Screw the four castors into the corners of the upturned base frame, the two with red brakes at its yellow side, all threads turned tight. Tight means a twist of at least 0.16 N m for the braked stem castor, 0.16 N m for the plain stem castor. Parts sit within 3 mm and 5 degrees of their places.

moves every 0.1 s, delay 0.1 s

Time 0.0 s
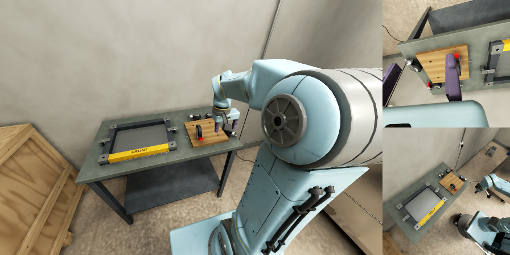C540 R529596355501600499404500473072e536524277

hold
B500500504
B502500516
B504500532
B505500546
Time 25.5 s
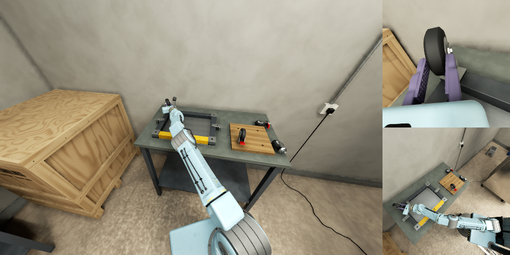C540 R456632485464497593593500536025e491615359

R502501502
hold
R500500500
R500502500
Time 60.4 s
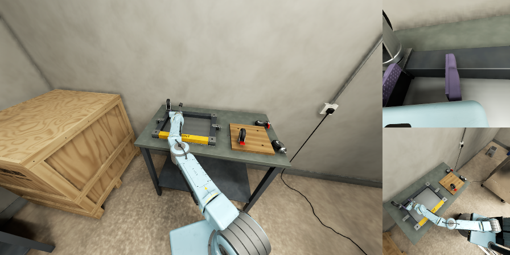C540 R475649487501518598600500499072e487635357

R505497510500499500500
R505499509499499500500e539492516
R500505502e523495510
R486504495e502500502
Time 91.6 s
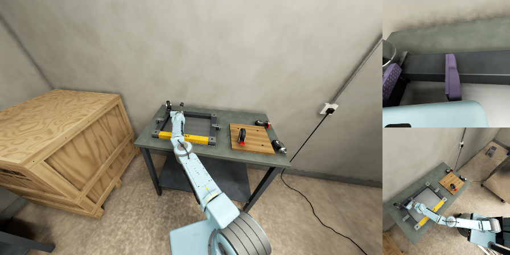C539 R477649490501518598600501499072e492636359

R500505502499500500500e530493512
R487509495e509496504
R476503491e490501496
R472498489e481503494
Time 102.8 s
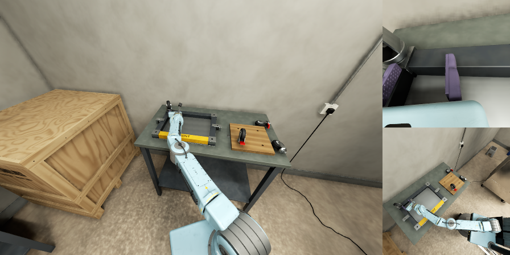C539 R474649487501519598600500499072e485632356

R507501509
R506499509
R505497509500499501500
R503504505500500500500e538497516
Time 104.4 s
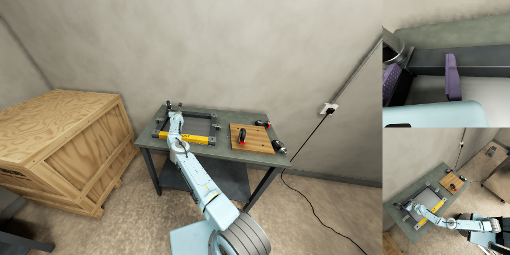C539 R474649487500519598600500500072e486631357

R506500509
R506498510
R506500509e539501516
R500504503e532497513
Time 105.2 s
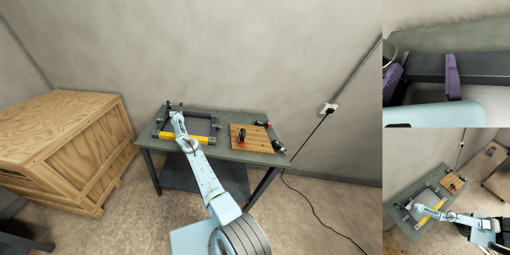C539 R474650490502519598600500498067e501635364

R486496494501498500500e467507484
R498498495e465503483
R512500496
R516500497
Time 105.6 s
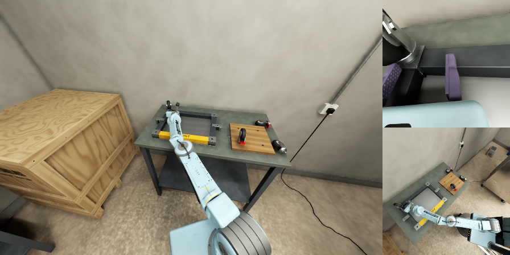C540 R469649487500519598600501500072e491636358

R512501498500501499500
R509500501
R507501506500500500500
R508500509
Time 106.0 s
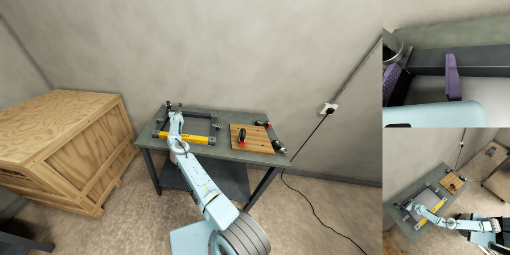C539 R474649487501519598600500499072e486632357

R506500509
R505498509
R506502507e538500517
R496506500499500500500e523499509
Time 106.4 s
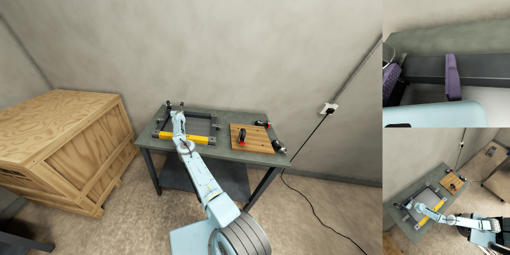C540 R477648491501518598600500499072e497635361

R482508494e503499502
R474505490e494499498
R473498490e485500494
R479495493e473504487
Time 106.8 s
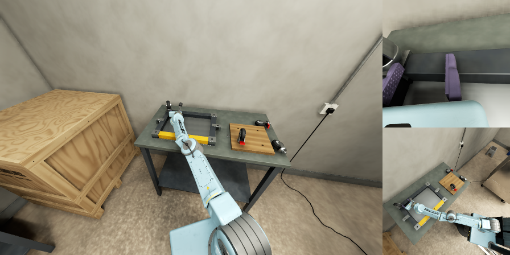C539 R473650490502519598600501498066e501635363

R491497494e463506483
R504499495e462500480
R516502495501501499500e471496486
R516502497e484490492
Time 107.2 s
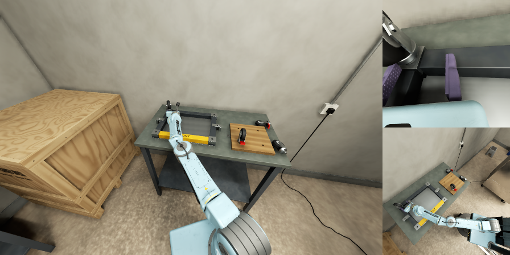C539 R470648487500519598600501500072e489635358

R511500501e497493499
R508500505e510503505
R508501509e520509510
R506501509e525508512
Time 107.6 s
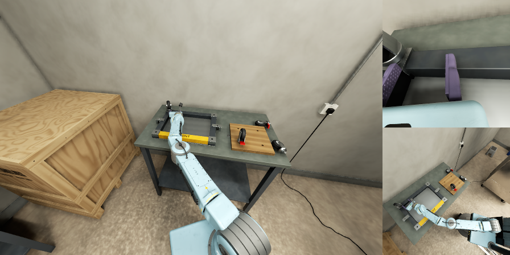C539 R475649488501518598600500499072e487634357

R506497509500500501500e532502516
R506502508499500500500e538496515
R496506501e523495509
R481502494e504497502
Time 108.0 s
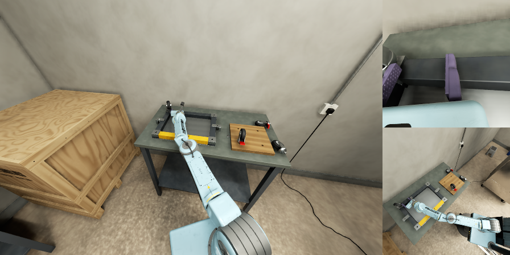C539 R478649491502519598600500498072e500635363

R474499490e493497499
R473500490e485501494
R479497493500498500500e472507488
R491498494e463511482
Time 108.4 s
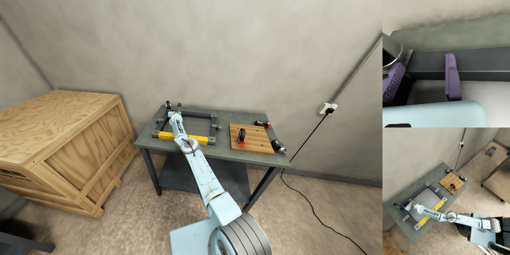C539 R471650489503518598600500497063e499635363

R502499495
R515499496
R516500497
R511500501500501500500
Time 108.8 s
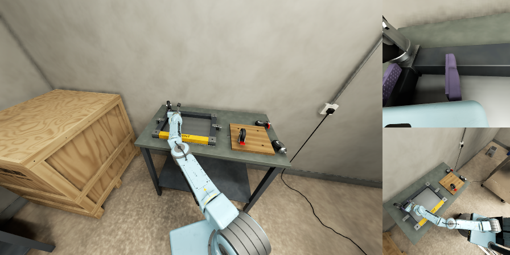C539 R472649487500519598600500500072e487636357

R508500506
R509502510
R507500510
R506498509
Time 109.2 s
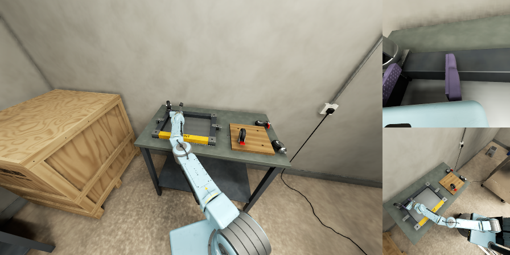C540 R476649489501519598600500499072e491636359

R504503506e534494514
R492505499e515495505
R479504493e497498499
R473500490e490498497
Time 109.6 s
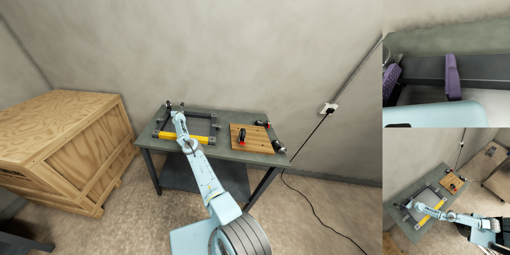C540 R476650491501518598600500499072e502635364

R472498490e482501493
R481496493500497500500e470508486
R494498495e466511483
R509501496500500500500
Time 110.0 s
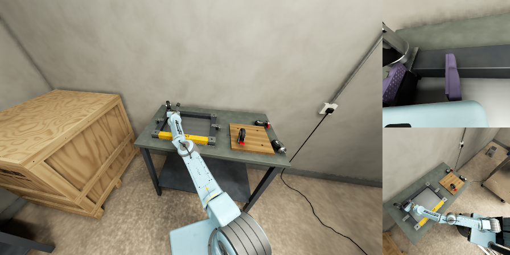C539 R469649488501518598600500499071e494636361

R516499497
R512500498
R510501502
R510500508
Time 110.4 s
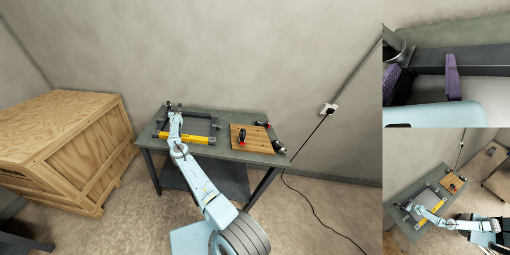C539 R473650487501519598600501499072e486636356

R509501510
R507499510
R506500509
R501505504e530493513
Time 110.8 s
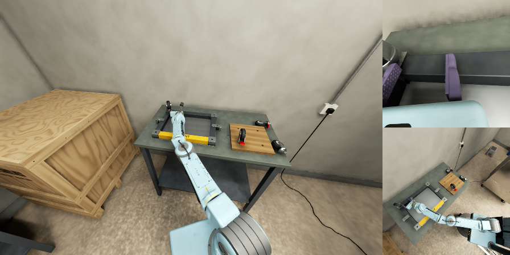C540 R477649490501518598600500499072e495637361

R487506496499500500500e509496504
R475501491e495495499
R472500490
R474497491e477506490
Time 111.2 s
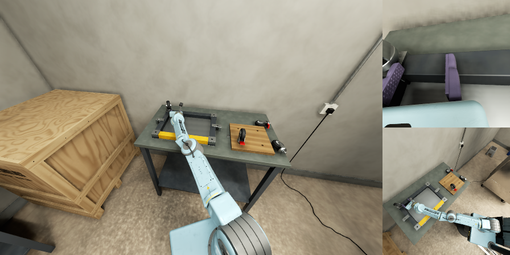C540 R474650490503519598600500497065e501635363

R482497493
R493498494
R509500497501498500500
R515499498
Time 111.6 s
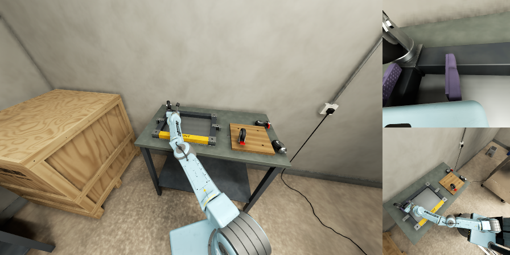C540 R470649487501519598600500499072e490638358

R511500500
R509501504
R509500508
R508501510
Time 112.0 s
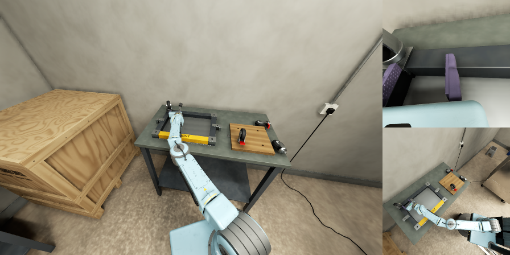C539 R475649487501518598600500499072e487636357

R507499511
R506503508499500500500e540493518
R496506500e521494510
R482505493e499498501
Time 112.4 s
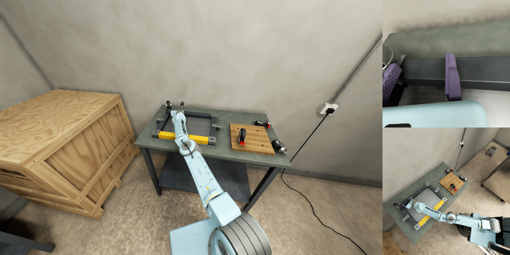C540 R478649491501518598600500499072e501636363

R473501490500500500500e492495498
R471498490e484500494
R476496492500497500500e472510487
R487496493
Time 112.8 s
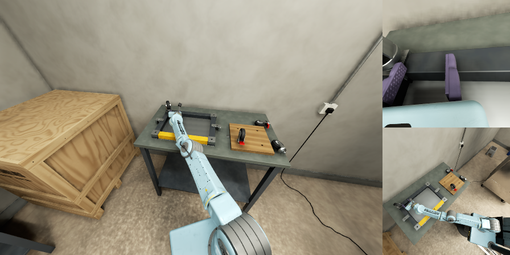C540 R472650489504519598600500496061e499636362

R497497494501496501500
R510502496
R515502499
R507500498
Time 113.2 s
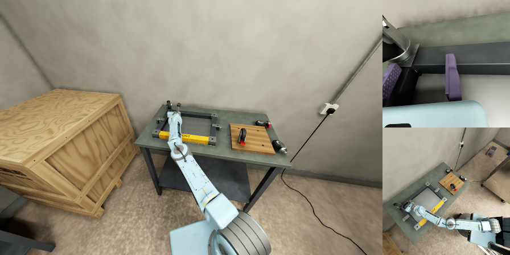C540 R472649487501519598600500499072e487638356

hold
R501500500
hold
hold
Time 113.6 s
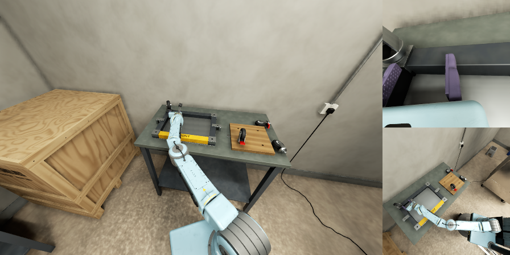C540 R474649486501519598600500499072e485636355

hold
R503500504
R506500507
R508500509
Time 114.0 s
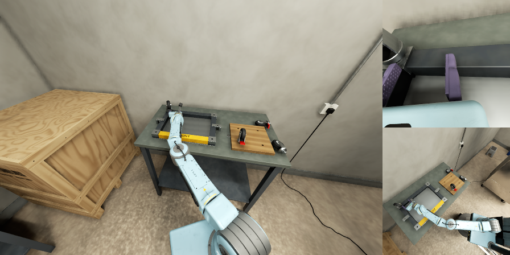C539 R475649487501519598600500499072e486637356

R506500508
R505498509
R505500508e540489518
R499504502e527490512
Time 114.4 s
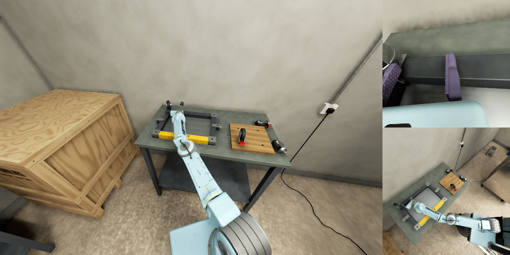C540 R477648491501518598600500499072e496637361

R486505495e503496502
R474501491
R473500490
R477496492e477505490
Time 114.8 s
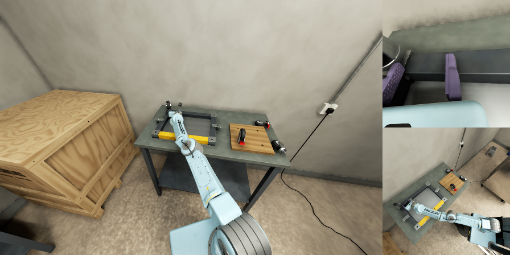C539 R472650490502518598600501498065e501635364

R488497494
R501499496
R515502497
R514499497
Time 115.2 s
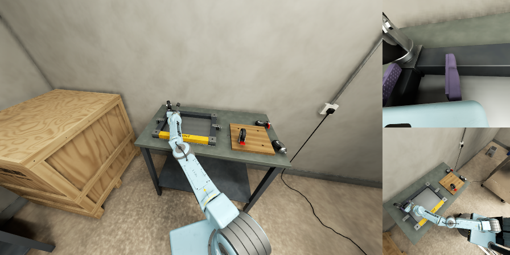C540 R471649487501519598600501499072e490638358

R510501497
R509500502
R508501507
R508501509
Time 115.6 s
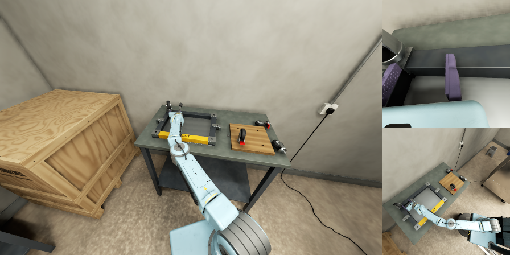C539 R475649487501519598600500499072e486635356

R506500509
R504497509
R505501507e539492517
R495505500e522493509
